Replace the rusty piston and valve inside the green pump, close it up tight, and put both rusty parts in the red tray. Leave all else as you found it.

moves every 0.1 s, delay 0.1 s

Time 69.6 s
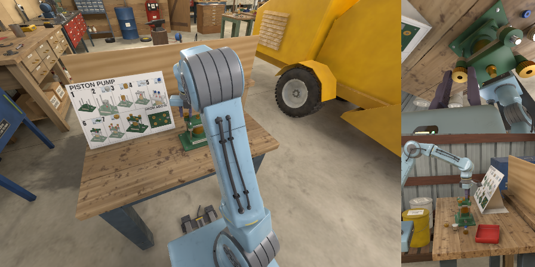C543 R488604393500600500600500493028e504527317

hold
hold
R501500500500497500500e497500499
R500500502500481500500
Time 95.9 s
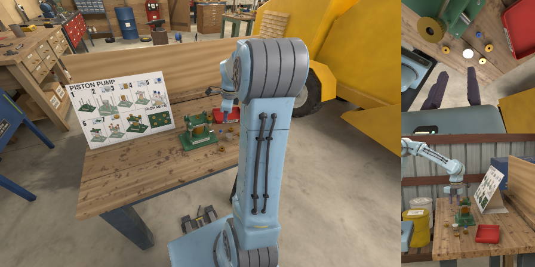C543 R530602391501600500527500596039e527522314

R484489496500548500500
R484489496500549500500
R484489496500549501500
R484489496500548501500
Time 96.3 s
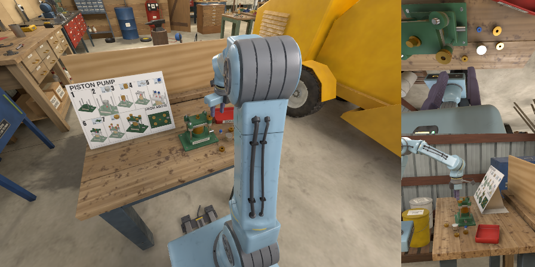C543 R523597389500600500584500554039e522521311

R485490496500545500500
R487492497500540500500
R491499498500529500500
R496508499500515500500
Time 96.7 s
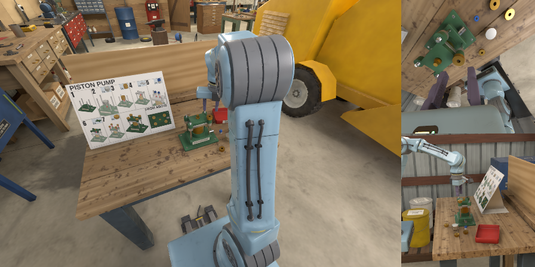C543 R516592388500600500599500484039e518520308

R498510500500506500500
R499507500
R500504500
hold
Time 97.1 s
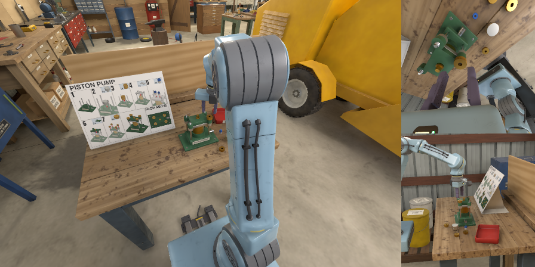C543 R515596388500600500597500475039e517520309

hold
R500505499
R501511499
R501517500
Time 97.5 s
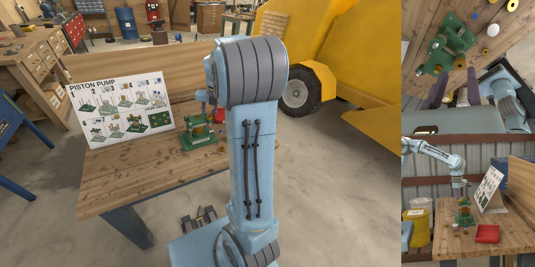C543 R515597388500600500597500475039e517521309

R500519500
R498515500
R497508501500500500480
R498503501
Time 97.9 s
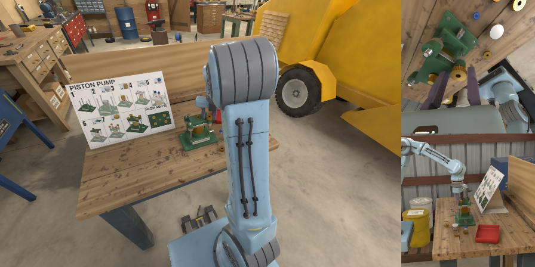C543 R515604388500600500597500475039e515522311

hold
hold
hold
hold
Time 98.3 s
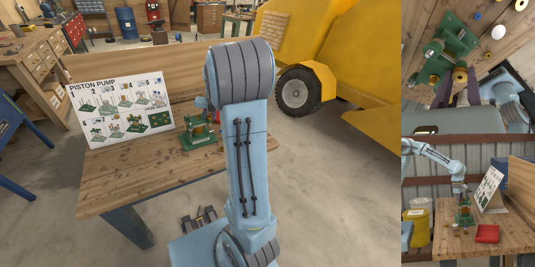C543 R514604388500600500597500475027e514522311

R501500500500497500500
R501500502500481500500
R501500504500464500500
R500499505500454500500
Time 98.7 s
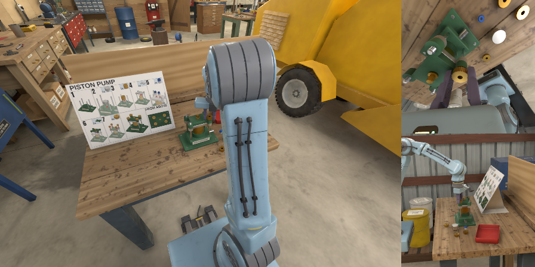C543 R514604389500600500600500494027e514522312

R499499505500448500500
R498499505500446500500
R497499505500446500500
R496499504500445500500
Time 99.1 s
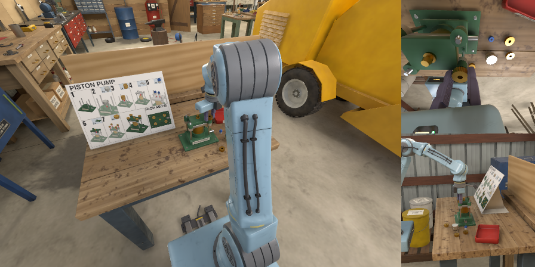C543 R514604391500600500575500566027e517523314

R495499503500447499500
R495499501500447499500
R494499500500446500500
R494499499500445500500
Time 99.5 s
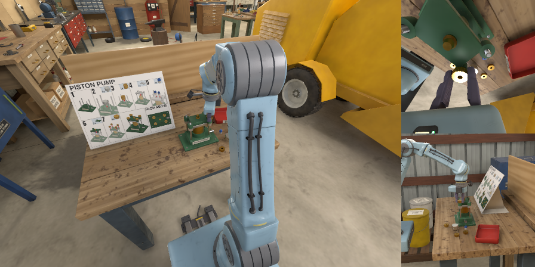C543 R512604392500600500515500599027e520523316

R495499498500446500500
R495499496500446500500
R496499495501447500500
R497499494501446500500
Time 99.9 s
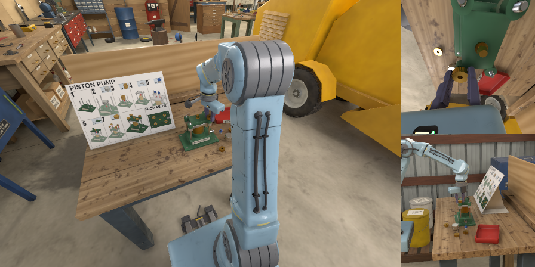C543 R509604391500600500430500571027e522523316

R498499494500447500500
R499499493500447499500
R501499493500446499500
R502499493500447499500
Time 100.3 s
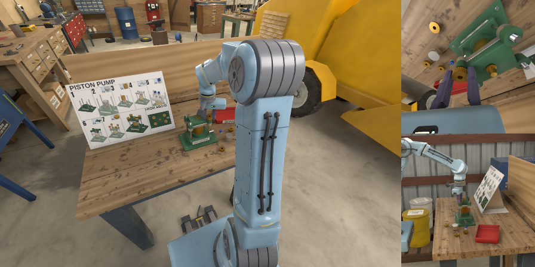C543 R508604389500600500400500497027e525522315

R503499494500449499500
R504499494500448499500e511499498
R505499495500448499500
R506499496500448499500
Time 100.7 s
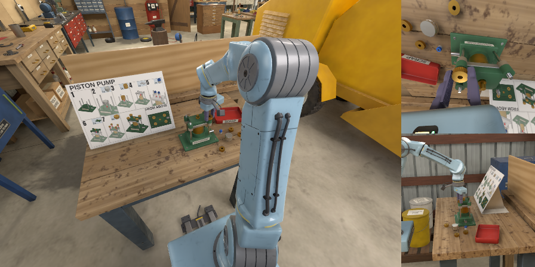C543 R509604386499600500431499428027e529521313

R506499497500449499500
R507499498500448499500
R507500499500449499500
R507500501500449499500
